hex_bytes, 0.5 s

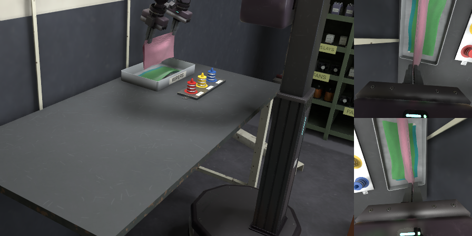R 17 462 1941, -23 97 13, -84 -26 48, 3. L -89 461 1756, -23 96 13, 84 26 -48, 3. Base. Camera 671, 3 43 90, 100 -8 0

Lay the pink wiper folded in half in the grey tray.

721A2C9426E27F0858F318E758A95C92580885BF65800800800
